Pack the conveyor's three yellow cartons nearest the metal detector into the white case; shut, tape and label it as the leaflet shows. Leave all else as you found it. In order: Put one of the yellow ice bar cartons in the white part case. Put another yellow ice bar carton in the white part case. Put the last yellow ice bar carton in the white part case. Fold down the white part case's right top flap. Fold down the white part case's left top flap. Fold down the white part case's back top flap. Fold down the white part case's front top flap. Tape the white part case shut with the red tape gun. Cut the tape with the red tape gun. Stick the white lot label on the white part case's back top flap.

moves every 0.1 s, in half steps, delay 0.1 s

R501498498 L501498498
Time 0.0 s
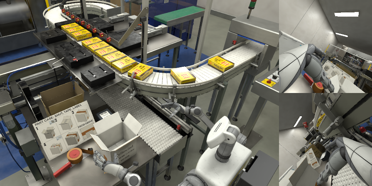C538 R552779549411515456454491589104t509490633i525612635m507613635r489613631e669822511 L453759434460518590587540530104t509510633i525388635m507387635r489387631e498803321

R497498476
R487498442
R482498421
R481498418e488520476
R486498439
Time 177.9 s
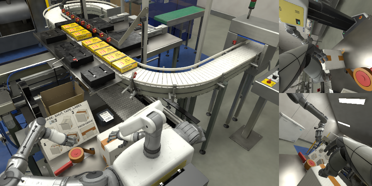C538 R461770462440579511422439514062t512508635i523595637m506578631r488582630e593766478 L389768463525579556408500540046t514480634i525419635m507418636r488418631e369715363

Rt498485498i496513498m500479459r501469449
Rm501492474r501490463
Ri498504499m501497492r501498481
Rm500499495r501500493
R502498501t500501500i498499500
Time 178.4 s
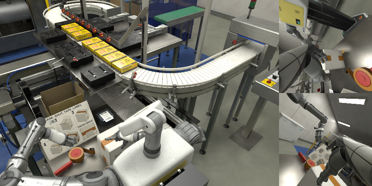C538 R461770462440579511422439514072t509490633i518612635m507546583r489544574e593766478 L389768463525579556408500540046t514480634i525419635m507418636r488418631e369715363

R520494531519496498500t501505501i499495501
R547488575545492496500t501508501i499491501
R561484601559488494500t502509500i500490500
R562484603560486492500t502510500i500490500
R558486599560486492500t501509500i500490500e562410520
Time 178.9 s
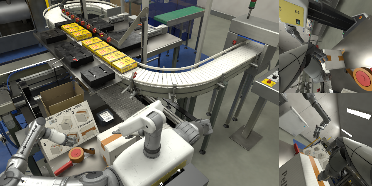C538 R471768479441574533420441488057t510500634i516601635m506547580r490544572e604753484 L389768463525579556408500540046t514480634i525419635m507418636r488418631e369715363

R552490596561486491500t502510500i500490500
R549492594562486489500t502510500i500490500
R542494593560488488500t502510500i500490500
R536498588560486488500t502510500i500489500
R533502586560486488500t501509500i500489500
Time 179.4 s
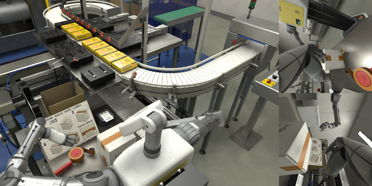C538 R484764507441552561420468450034t513515634i516585635m506547580r490544572e618735485 L389768463525579556408500540046t514480634i525419635m507418636r488418631e369715363

R525506582559486485500t501508500i500489500
R518510579558486482500t501507500i500495500
R509514574558484482500t501508500i500494500
R503518569558484482500t500500499i500496499
R494522564556484482500t500509498i501485497m500500498r500500498
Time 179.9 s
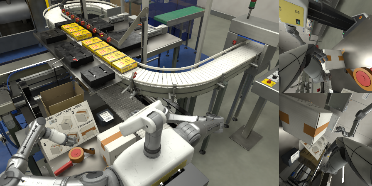C538 R489766529435522573428513432016t515528634i516573636m506547580r490544572e619741480 L389768463525579556408500540046t514480634i525419635m507418636r488418631e369715363

R487526561556484479500t500501500i500498500m500500501r499500500
R480532557556484477500t500502501m500500501
R474536552555484476500i499504501r500500501
R467540548554482473500t501511497i502489496m500500498r500500498
R459542546555482472500t500502500i499501500m500500499r501500500
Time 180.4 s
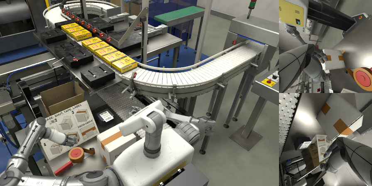C538 R483774545425498567446561442011t515530634i517568635m507547580r489544571e608750483 L389768463525579556408500540046t514480634i525419635m507418636r488418631e369715363

R453544544553482471500i499504501m500500501
R449550539551482470500m500500501r500500501
R443552536549482469500
R439554536549482466500
R435554534546482463500
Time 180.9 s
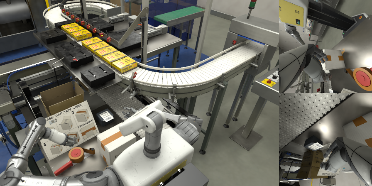C538 R468788556413491548476594474010t515532634i516569635m507547580r489543571e590754491 L389768463525579556408500540046t514480634i525419635m507418636r488418631e369715363

R434556534544482462500
R450560524532486472500
R474564511
R489566504
R493564501
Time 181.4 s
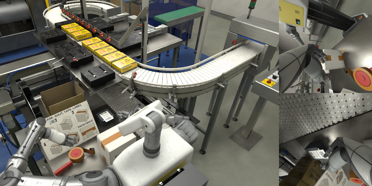C538 R455805563406499535500600501010t515532634i516569635m507547580r489543571e570756496 L389768463525579556408500540046t514480634i525419635m507418636r488418631e369715363

R493566501
R492562503
R495544502
R498522499
hold
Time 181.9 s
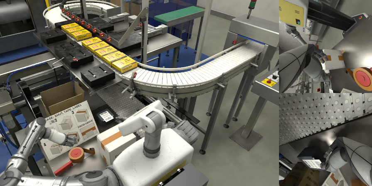C538 R452820563406500535500600500010t515532634i516569635m507547580r489543571e558766488 L389768463525579556408500540046t514480634i525419635m507418636r488418631e369715363

hold
R503498499
hold
hold
R490496502
R478496504
